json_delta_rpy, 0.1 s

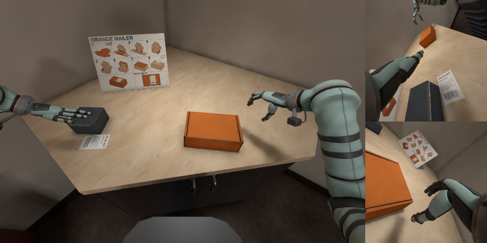R 481 -276 171, 22 13 -97, 84 48 25, 63, tips 12 1 105, 17 77 105, 3 77 105. L 447 426 128, 4 -13 -99, -31 94 -14, 25, tips 46 -87 62, 22 -121 81, 4 -129 86. Base. Head 0 45. Camera 104 -3 533, 67 0 -74, 0 -100 0

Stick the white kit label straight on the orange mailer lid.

{"right": {"position": {"x": -0.3, "y": 1.2, "z": 0.4}}, "left": {"position": {"x": -0.3, "y": 1.1, "z": -0.4}}}
